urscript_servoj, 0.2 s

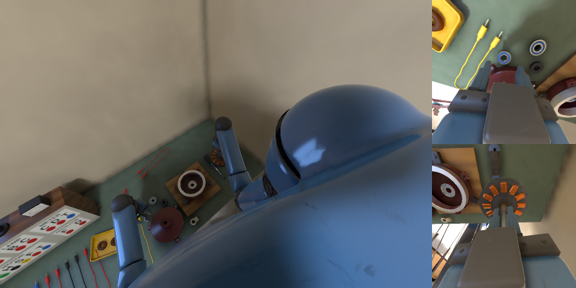R joints 22 5 106 0 -110 -33, 431 -358 194, 0 0 -100, 19 -98 -1, 16. L joints -12 2 87 0 -90 30, 441 138 76, 0 0 -100, 31 -95 0, 56. Torso joints 817. Base. Camera 88 -46 951, 44 -35 -83, -62 -78 0
servoj([0.3854, 0.0823, 1.8430, 0.0036, -1.9271, -0.5755]) # right
rq_move(211) # right
servoj([-0.2106, 0.0418, 1.5179, 0.0013, -1.5630, 0.5274]) # left
rq_move(104) # left
set_torso([0.817])
set_base([0.000, 0.000, 0.0000])

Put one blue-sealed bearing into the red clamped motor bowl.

servoj([0.3837, 0.0821, 1.8573, 0.0031, -1.9395, -0.5739]) # right
rq_move(233) # right
servoj([-0.2062, 0.0541, 1.4152, 0.0024, -1.4713, 0.5235]) # left
set_base([0.000, 0.000, 0.0002])
